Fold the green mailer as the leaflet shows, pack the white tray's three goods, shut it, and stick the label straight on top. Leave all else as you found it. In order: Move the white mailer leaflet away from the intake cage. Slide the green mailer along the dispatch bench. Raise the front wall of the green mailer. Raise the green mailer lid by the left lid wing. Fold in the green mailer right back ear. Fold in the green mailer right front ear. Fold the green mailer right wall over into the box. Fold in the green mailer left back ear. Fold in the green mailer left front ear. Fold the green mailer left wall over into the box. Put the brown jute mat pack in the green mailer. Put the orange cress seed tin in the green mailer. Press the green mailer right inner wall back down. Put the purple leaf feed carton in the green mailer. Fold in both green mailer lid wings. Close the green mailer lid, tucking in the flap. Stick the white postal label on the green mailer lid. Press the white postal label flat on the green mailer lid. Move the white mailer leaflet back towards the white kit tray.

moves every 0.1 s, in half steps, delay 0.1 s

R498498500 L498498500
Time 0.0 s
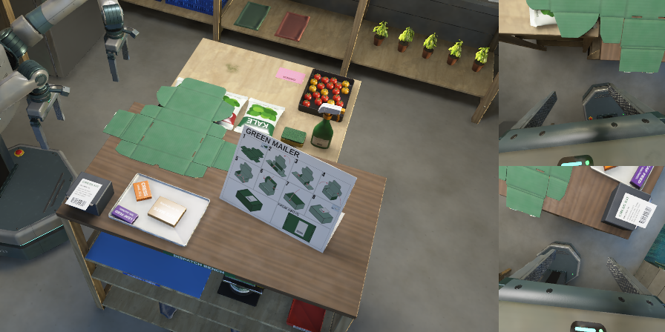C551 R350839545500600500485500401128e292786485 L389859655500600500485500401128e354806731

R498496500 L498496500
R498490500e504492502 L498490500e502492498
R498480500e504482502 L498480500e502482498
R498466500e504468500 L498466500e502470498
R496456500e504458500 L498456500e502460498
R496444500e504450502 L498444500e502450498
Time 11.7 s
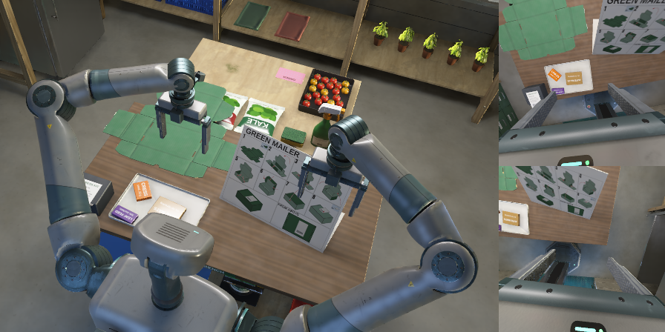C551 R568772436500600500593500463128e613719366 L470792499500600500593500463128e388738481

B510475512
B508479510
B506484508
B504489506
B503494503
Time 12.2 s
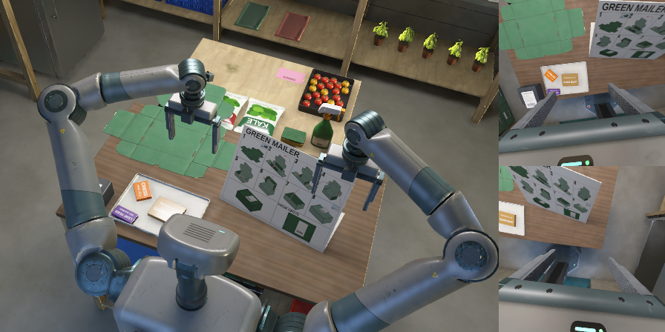C551 R576772440500600500594500466128e624719371 L476792499500600500594500466128e394738478

hold
hold
hold
hold
hold
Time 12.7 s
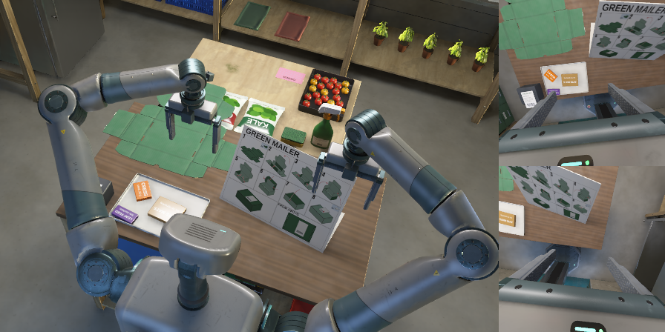C551 R576772440500600500594500466128e624719371 L476792499500600500594500466128e394738478

R490506496496502504500 L500500502
R474512493491504512500 L496502506500500498500
R443524491481510525500 L491506516500498496500
R415534486474514537495e500522546 L487512525502498494496
R385536484462520548500e501528558 L484516535502498494500
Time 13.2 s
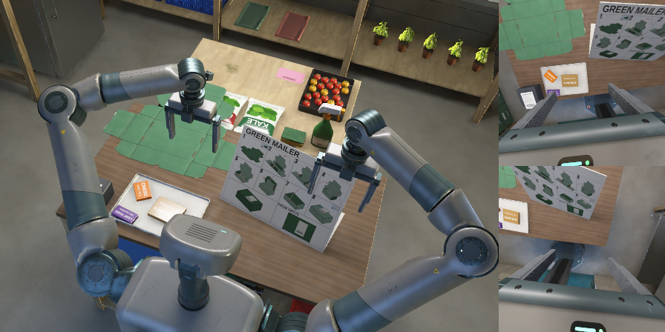C551 R570775439489599492592507462123e624721375 L475793501501600500594499467124e393740478

R365530483455526556497e499534566 L480520543502498494497
R355512485451532560500e499540570 L478522547504498492500
R353496491447534563500e501544570 L476522549504496492500
R358476499445536561500e501546568 L476524547504496492500
R362458507445538561495e499548566 L476524547504496492496
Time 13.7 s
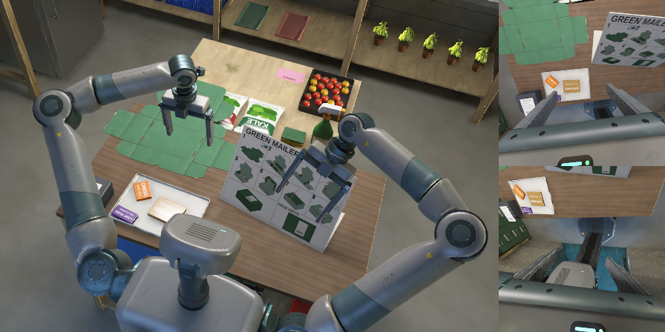C551 R543778437450581469576525440120e624727387 L471797510506600501595494469121e389745479

R371442520443540559500e499548560 L476524547504496494500
R379428532443542557497e499548556 L476524549506498494500
R390418547441542555500e497546554 L476524547506498494500
R403410561438544553497 L474526547506498494495
R415404574438544551500 L474524547506496494500
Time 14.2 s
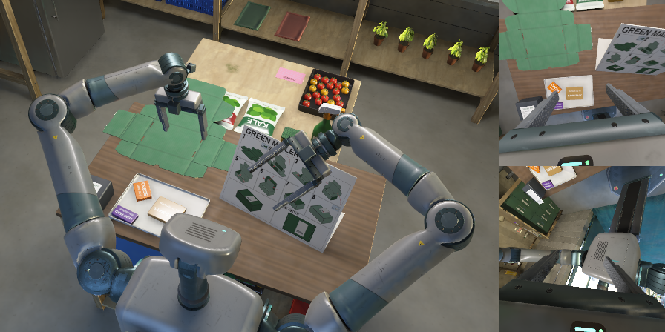C551 R520765444417542464547520414109e624735398 L467802520511599504595491470112e385750479

R426400588436544549497 L474526547506496494500
R441398601436544547500e494544544 L474526545506498496500
R453398612436544547500e492538540 L474526545506498496496
R468402626434544545500e492538538 L474526545508498496500
R481408635434544543495e492536536 L472528545508498496497
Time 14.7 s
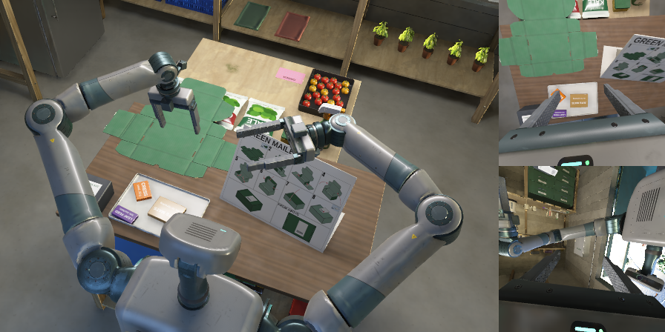C551 R508746464402501481518490402106e622743406 L462808530514599507595488471108e381754479

R495416644432544543500e492536534 L470528545508498496500
R507424652432544541497e490532533 L470528545508498498500
R520438657432542541500e490534533 L470528544506498498500
R530448661430542539497 L472528543508498498496
R542462664430542539500 L470528542508498498500
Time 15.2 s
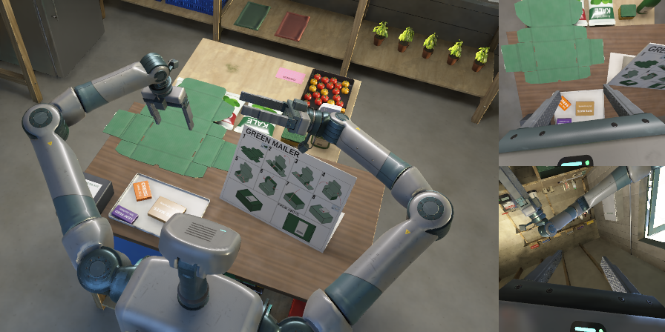C551 R509732494405473515500450414095e621748412 L456814539517598512595487472101e379759479

R552474664428542538497e489530529 L470530542508498498497
R560490661428540538500e487526527 L470530542508498498500
R566504657428538536497 L470530542
R573520651426538536500 L470530540508500500500
R579534644426536536497e487526525 L468532540508500500495
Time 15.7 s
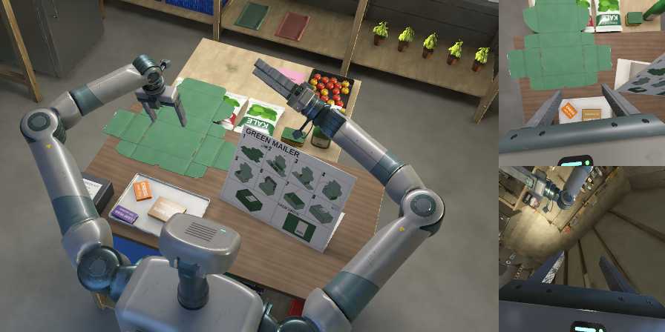C551 R520730525421468553499415448089e618753417 L450820548518597516595487472098e376763478

R583550634424536536500e487526525 L468532540508500500500
R582564624424534534497e485526527 L468530538508498500500
R579576610424532534500e489538525 L468532536508498502500
R579586596423528532497e490562533 L470530536508500502496
R578598580423526532500e491570530 L470532534506500502500
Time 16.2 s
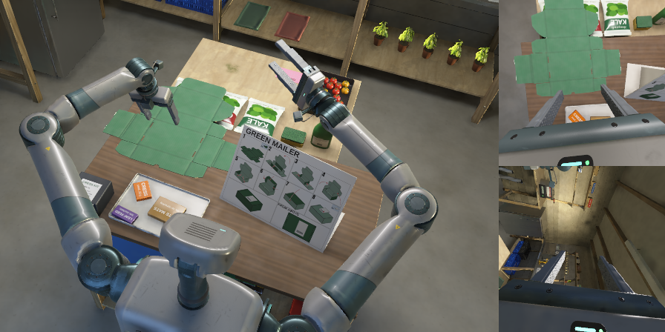C551 R536743550442486580515401494080e617759421 L444827556518596521595489472089e375767478

R575608566421524532497e487564531 L470532534506500502497
R571618551422524534500 L468534534506500502500
R564622535422522534497 L466534534508500502500
R557626517420520534500 L465536532508500502500
R550628504420516534496 L465536530508502504495
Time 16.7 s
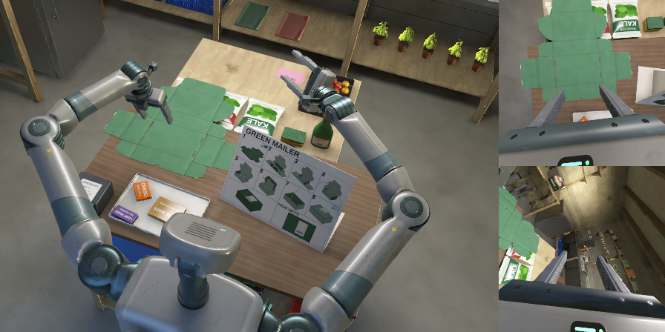C551 R549765560453519586539417540074e615767425 L438834563517595525595490471086e374771478

R541626486420512534500e483516519 L465536530e504516504
R535624472420508536497e483518519 L465538530506502504500e506514506
R526618457420506538500 L465540528506500504500
R519612443420502538497 L465540528506502504495
R513600429422498540500 L463542526506502504500
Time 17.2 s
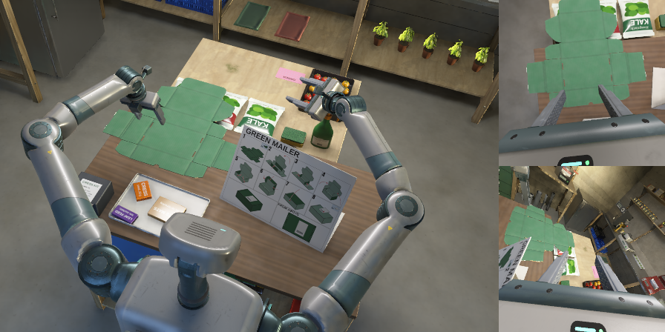C551 R555790556449550570558460571064e613771427 L431842569515595528595494470076e373774478

R510592419422496542497 L461542524506502504497
R508580410424492546500 L461544522506502506500
R509568403426488548497e485542515 L461546522
R511552399430486549500e485548515 L463548520504502506500
R515540401436484547500e483548515 L463546518504502506497
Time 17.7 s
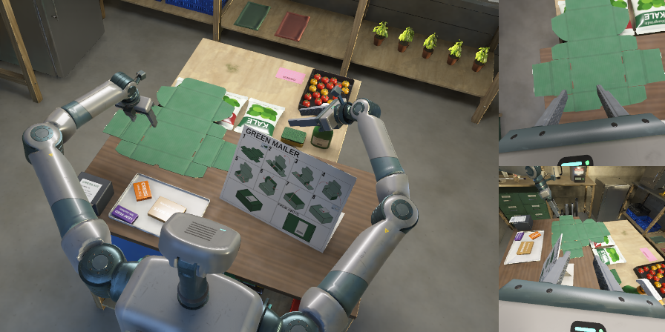C551 R557806540429559538558518580058e612779429 L423851575513594531595497469073e373778479

R514526415450486540500e485542517 L469540514
R513516433464488534500 L474528509
R510506455477492521500 L484518503
R509504472487494513500
L496502498
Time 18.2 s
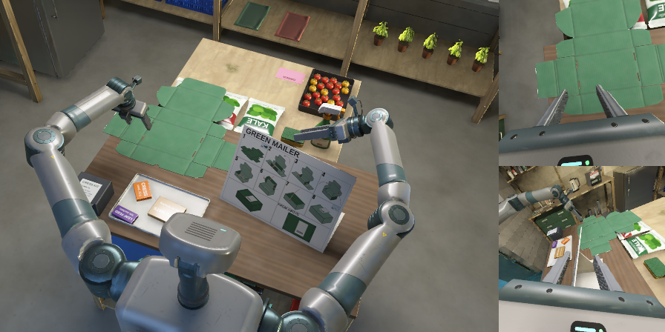C551 R559810528415549519545549575058e612785430 L419857577512594532595499468070e373781479

hold
L500498498500500502500
hold
hold
hold
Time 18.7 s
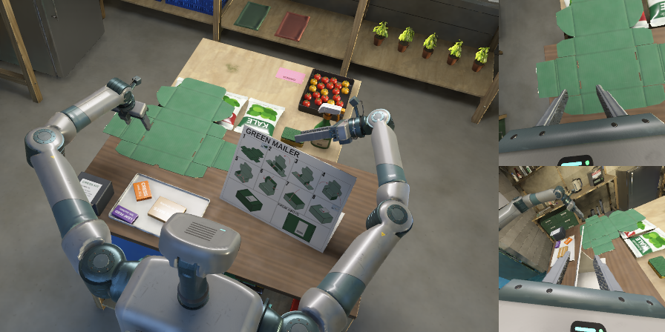C551 R559810527414548517543550575058e611785430 L418858577511594532595500468070e373781479

hold
hold
R500496492 L502494496
L502492494
R502496492
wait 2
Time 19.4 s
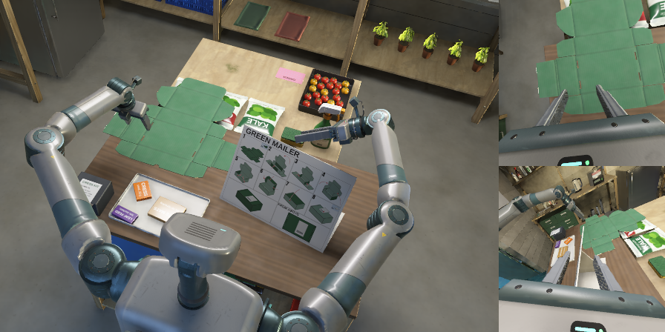C551 R560810527414549517544550575058e612785430 L418857577511594532595500468070e373781479

hold
R493518484494494490497
R489538473489488481500
R484556463487484475486
R482566459487486477469
R482566459491490484500
